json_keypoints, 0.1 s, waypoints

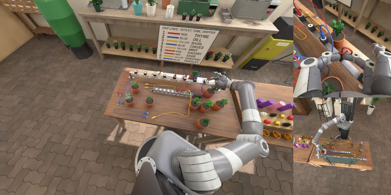R 817 61 129, 33 74 -58, 92 -38 5, 6, tips 0 -17 159, 30 95 176, 0 12 162, -30 95 177. Base. Head 35 61. Camera -7 194 858, 40 28 -87, 57 -82 0
{"arm": {"points": [776.5, -28.1, 198.1, 804.7, 66.1, 128.1, 828.3, 56.5, 129.3], "thumb": [0.0, -16.9, 159.1], "index": [30.3, 94.5, 176.1], "middle": [0.0, 11.9, 161.6], "ring": [-30.3, 94.6, 176.7]}, "base": [0.0, 0.0, 0.000], "head": [0.612, 1.061]}

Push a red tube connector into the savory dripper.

{"arm": {"points": [779.7, -28.1, 194.2, 807.9, 65.2, 123.5, 826.5, 58.1, 124.5], "thumb": [0.0, -0.5, 148.6], "index": [30.3, 93.6, 176.6], "middle": [0.0, -13.1, 144.6], "ring": [-30.3, 94.5, 176.7]}}
